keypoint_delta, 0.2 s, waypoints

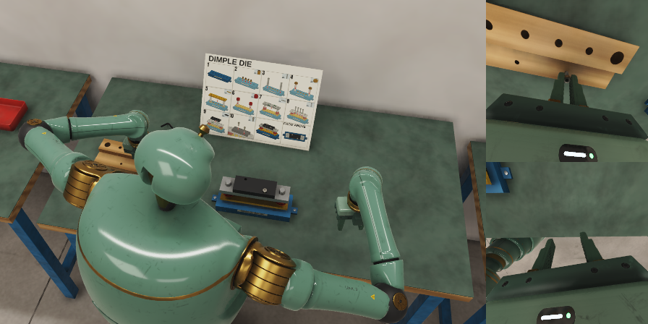R 314 1181 678, 0 100 0, 100 0 3, 49. L -334 1297 988, 0 100 1, 97 0 -26, 12. Base. Camera 1352, 0 79 61, 100 0 0

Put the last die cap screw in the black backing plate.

R500500500 L521467494490500503512500493 B500500500
